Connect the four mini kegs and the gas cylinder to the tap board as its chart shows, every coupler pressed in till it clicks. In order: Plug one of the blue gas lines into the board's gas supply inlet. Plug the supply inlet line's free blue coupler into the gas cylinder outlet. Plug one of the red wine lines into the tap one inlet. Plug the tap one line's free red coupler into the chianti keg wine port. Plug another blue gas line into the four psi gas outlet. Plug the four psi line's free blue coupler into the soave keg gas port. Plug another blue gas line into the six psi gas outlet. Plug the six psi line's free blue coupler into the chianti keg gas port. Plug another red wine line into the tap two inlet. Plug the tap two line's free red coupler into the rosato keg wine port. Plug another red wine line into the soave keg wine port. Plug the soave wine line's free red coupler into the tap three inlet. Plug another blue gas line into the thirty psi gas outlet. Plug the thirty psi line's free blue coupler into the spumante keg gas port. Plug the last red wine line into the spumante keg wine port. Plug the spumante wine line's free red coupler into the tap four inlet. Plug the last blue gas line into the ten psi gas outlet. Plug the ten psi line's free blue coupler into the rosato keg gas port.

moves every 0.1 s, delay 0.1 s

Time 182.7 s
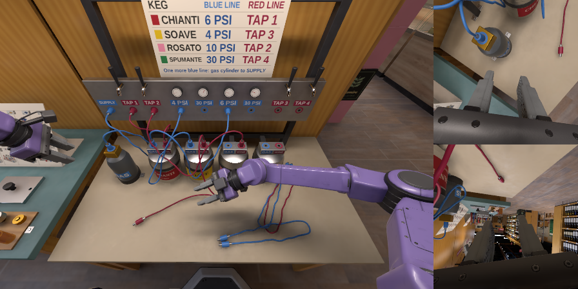C548 R481635307415549483534528410038e604587288 L381604330515594531536524410038e364574233 E501548

R479511478527475507500
R478511484528476508500
R478511487528477509500
R477511491529478510500
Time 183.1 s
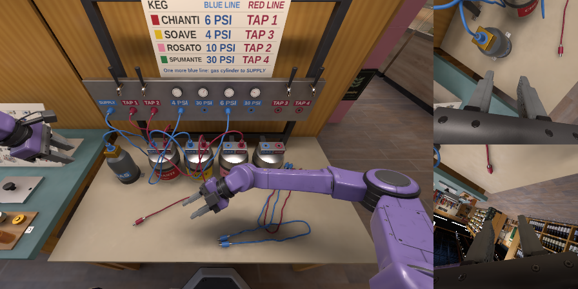C548 R473639297419550471557561445038e595593293 L381604330515594531536524410038e364574233 E501548

R477512493529478511500
R477512497530479511500
R476513498529479511500
R476513501530480512500
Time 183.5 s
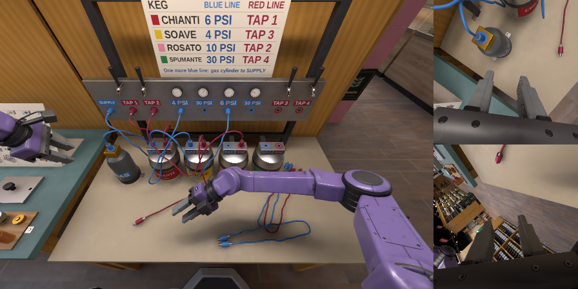C548 R465643295420551467558579482038e589597294 L381604330515594531536524410038e364574233 E501548

R476513502530481512500
R476513504531481512500
R476513504531481512500
R476514506531481512500
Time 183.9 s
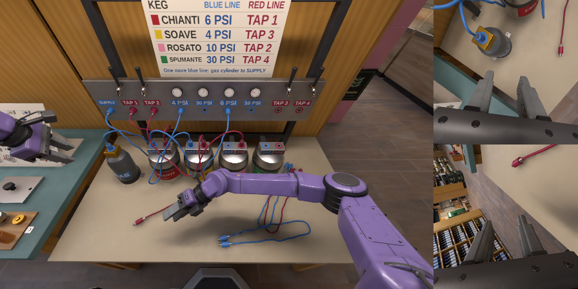C548 R456648296421552467544585527038e580602296 L381604330515594531536524410038e364574233 E501548

R476515507531482512500
R476515509531483512500
R477516510531483511500
R477516511532483511500
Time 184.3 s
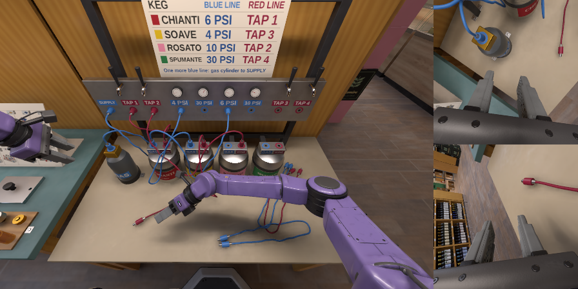C548 R446654299421552469518569570038e568608296 L381604330515594531536524410038e364574233 E501548

R478516512532483511500
R478517513533483511500
R480518513532484510500
R483517512530486508500
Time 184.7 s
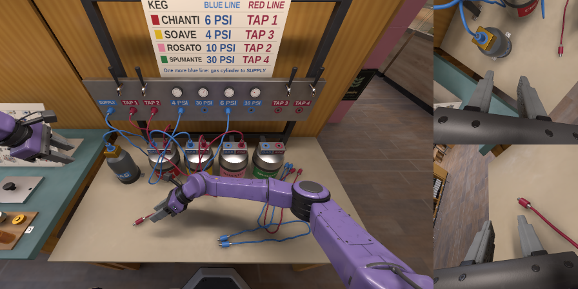C548 R438660303420554472492536593038e559612294 L381604330515594531536524410038e364574233 E501548

R487515511526489507500
R491512509520491505500
R494510507515494504500
R497506504
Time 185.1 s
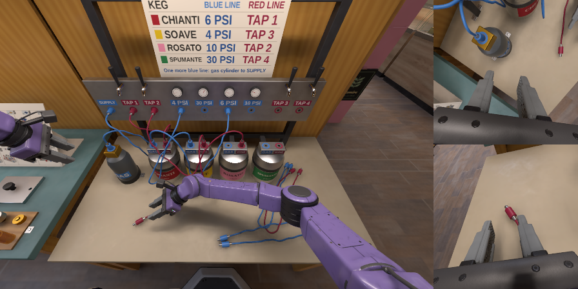C548 R434665306419555477478508597038e555614292 L381604330515594531536524410038e364574233 E501548

R499503502504499501500
R500500500
hold
hold
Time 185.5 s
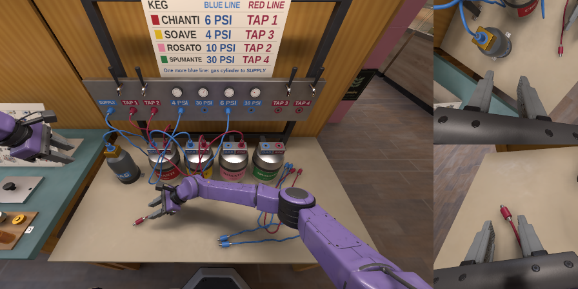C548 R433667307419555479475499597038e554615292 L381604330515594531536524410038e364574233 E501548

hold
R494503498
R486508496500500499500
R476515492501502496500
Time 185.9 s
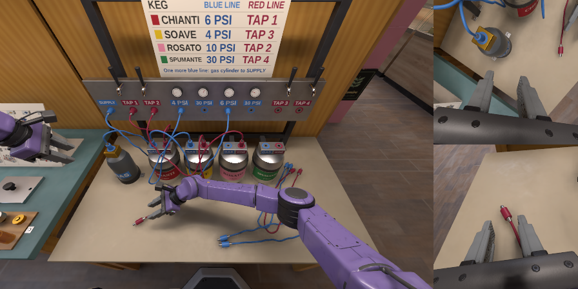C548 R431668307419555479474500597038e551615291 L381604330515594531536524410038e364574233 E501548

R471520491501503494500
R472522490501504493500
R477521492501503494500
R485519495
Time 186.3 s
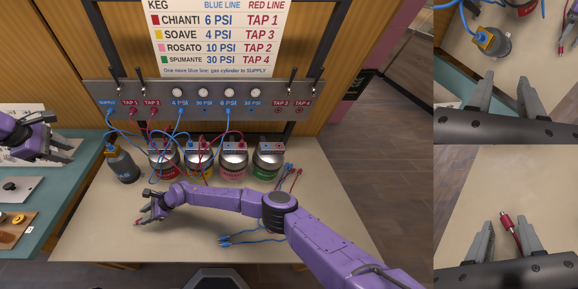C548 R421675303423561482478501598038e539615288 L381604330515594531536524410038e365574233 E501548

R490515497
R495512499
R498508499
R500505500
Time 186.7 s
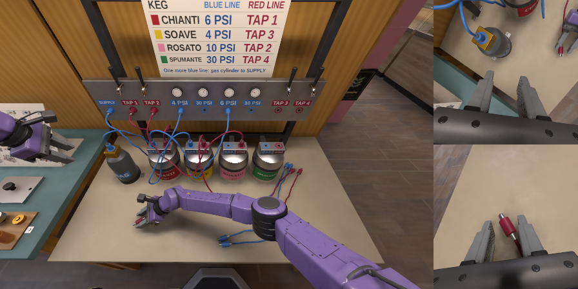C548 R418680303424562483478500598038e534616285 L381604330515594531536524410038e364574233 E501548

R500502500500501500500
hold
R500500500500500500462
hold
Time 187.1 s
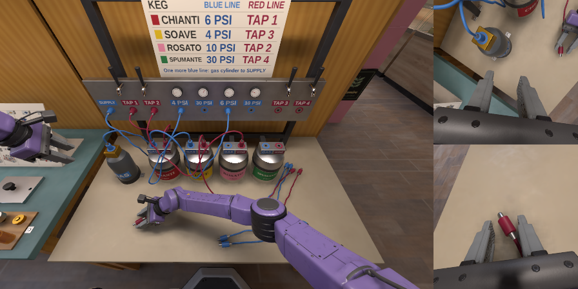C548 R418681303423562483479500598038e534616285 L381604330515594531536524410038e364574233 E501548

hold
hold
hold
hold
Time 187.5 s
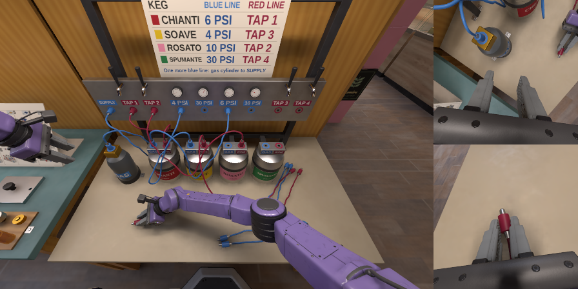C548 R418681303423562483479500598017e534616285 L381604330515594531536524410038e364574233 E501548

hold
hold
R501492500
R503482499
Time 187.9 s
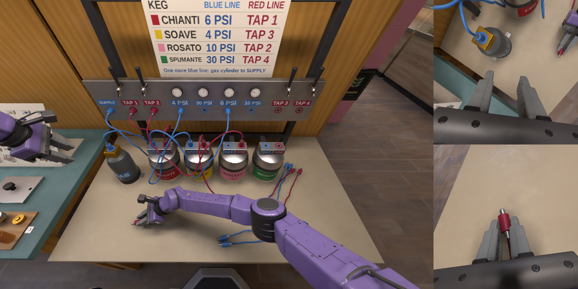C548 R418681303423562483479500598017e534616285 L381604330515594531536524410038e364574233 E501548

R506468499500501499500
R512457498499501498500
R521446496497502495500
R530440493495503492500
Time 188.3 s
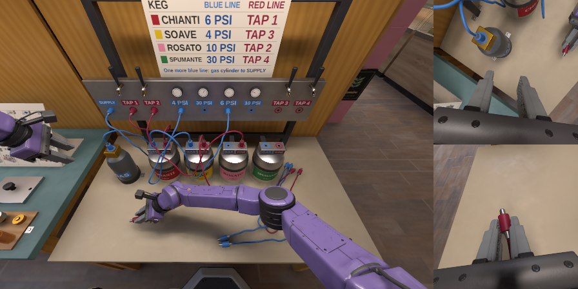C548 R422666302425564484481502598017e542608294 L381604330515594531536524410038e364574233 E501548

R539440492493505489500e537445530
R545442491492507488500
R551446492492508487500
R555449493492509487500
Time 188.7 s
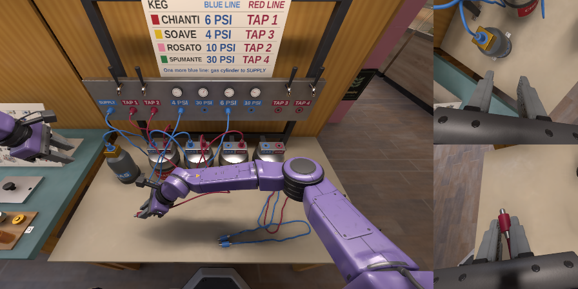C548 R437645299433572484490512599017e557588303 L381604330515594531536524410038e364574233 E501548

R558453495492510487500
R560456496492512487500
R562459498493514487500
R564461500494515488500
